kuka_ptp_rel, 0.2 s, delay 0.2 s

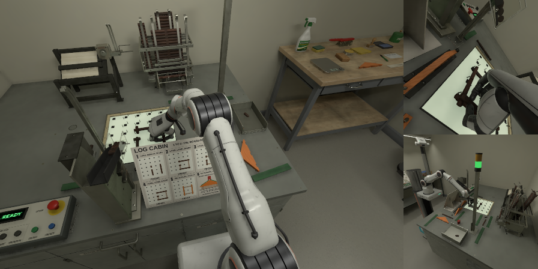R joints -8 57 72 34 50 -134, 763 205 829, 26 -9 -96, 0 100 -9, 2, tips 25 49 154, 26 82 156, 9 64 89, -14 60 80, -31 60 73. Torso joints 575. Base. Head -12 47. Camera 21 141 1641, 67 -14 -73, -21 -98 0

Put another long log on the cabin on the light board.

PTP_REL {A1 -0.19, A2 0.15, A3 0.58, A4 0.99, A5 -1.15, A6 -0.64}
GRIP(0.0)
